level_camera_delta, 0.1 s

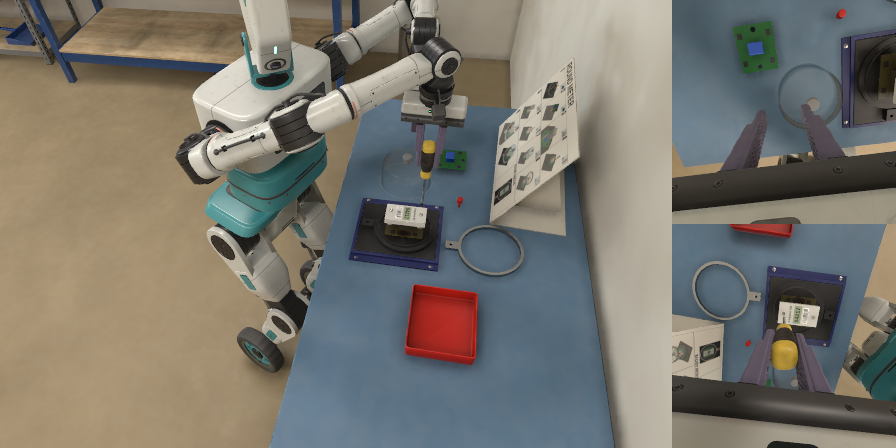R 170 795 893, -1 100 1, -97 -1 23, 29. L 179 879 1149, 0 100 0, -20 0 -98, 50. Base. Camera 1057, -4 75 67, 100 5 0

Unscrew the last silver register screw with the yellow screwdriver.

R500499499499555499471 L499500500 B500500500
